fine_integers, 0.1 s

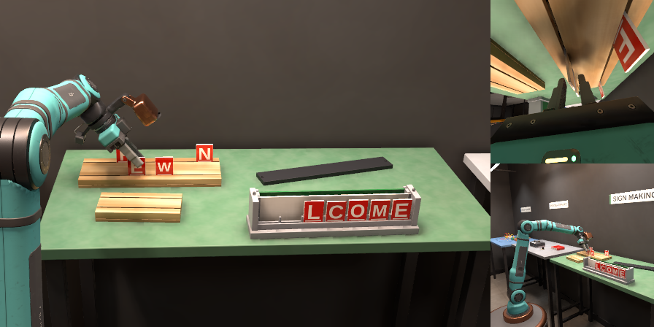R 675 -349 70, -15 -60 -78, 97 -25 0, 24. Base. Camera -909 -57 826, 85 -31 -43, -33 -94 3
67469,-34899,6992,20872,16078,-7253,2387,0,0,0

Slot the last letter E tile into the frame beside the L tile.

67520,-34878,6963,20878,16084,-7248,0,1,6,1
